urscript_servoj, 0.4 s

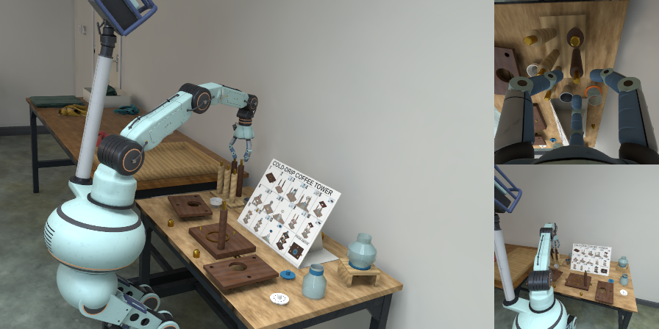R joints -22 48 46 -4 76 54, 600 241 205, 0 0 -100, 85 -52 0, 47, tips 0 -31 147, 27 15 147, -27 16 147. Torso joints 188. Base. Camera -547 -1575 839, 52 80 -30, 85 -52 9
servoj([-0.3801, 0.8297, 0.8083, -0.0733, 1.3273, 0.9407])
rq_move(171)
set_thumb([0.000, -0.031, 0.147])
set_index([0.027, 0.015, 0.147])
set_middle([-0.027, 0.016, 0.147])
set_torso([0.188])
set_base([0.000, 0.000, 0.0000])

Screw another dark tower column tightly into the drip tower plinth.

servoj([-0.3755, 0.8597, 0.8641, -0.0743, 1.2408, 0.9427])
set_index([0.028, 0.015, 0.147])
